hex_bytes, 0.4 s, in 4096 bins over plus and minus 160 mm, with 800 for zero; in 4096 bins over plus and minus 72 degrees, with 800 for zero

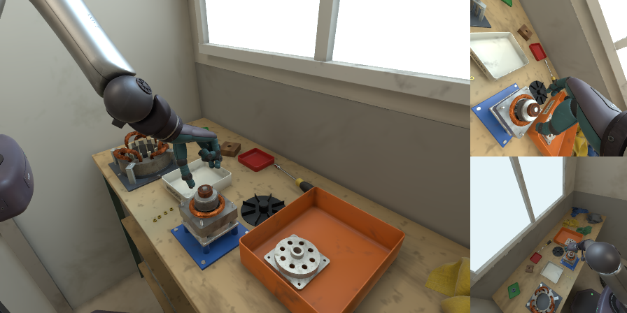R -92 340 503, 22 97 -14, 53 0 85, 71, tips 15 4 124, 24 89 126, 6 90 126, -10 40 66, -21 39 60. Base. Camera 1360, -3 51 86, 100 5 0

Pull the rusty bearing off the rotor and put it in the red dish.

80D7F48637EB8EE725436800800800800800800800800800800800800800800800800800800
